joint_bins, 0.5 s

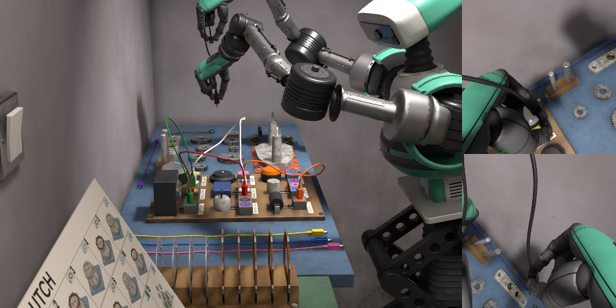R joints 113 41 -50 86 60 -112 12, 558 -266 370, 5 -30 -95, 98 19 0, 1, tips 15 36 124, 16 60 125, 7 44 66, -10 42 59, -22 41 54. L joints 114 5 -77 76 76 -75 71, 548 -169 231, -11 -34 -93, -98 16 6, 2, tips 15 -34 124, 17 -56 126, 6 -45 63, -10 -42 56, -22 -42 51. Torso joints 190. Base. Camera 494 1531 591, 1 -96 -29, -100 0 -2

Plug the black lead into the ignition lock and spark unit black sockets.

114 145 122 147 183 162 184 1 128 129 128 129 127 128 128 128 128 128 128 127 128 128 127 129 184 159 168 163 114 78 0 128 128 128 128 128 128 128 128 128 128 128 128 128 128 128 128 128 128 128
